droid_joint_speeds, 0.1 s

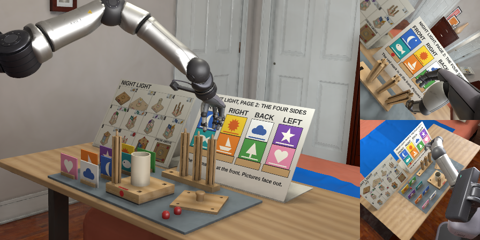R joints 128 33 -57 79 -95 45 87, 399 -600 204, 0 1 -100, 93 -37 -1, 42, tips 13 12 104, 20 66 106, 5 66 105, -8 34 55. Torso joints 824. Base. Camera -1076 -964 526, 94 29 -20, 31 -95 4

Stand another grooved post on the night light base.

[0.00, 0.03, 0.02, -0.01, 0.03, -0.02, -0.02, 0.47, 0.000, 0.000, 0.000, 0.000, 0.000, 0.000, 0.000, 0.000, 0.000, 0.000, 0.000, 0.000, 0.000, 0.000, 0.000, 0.00]
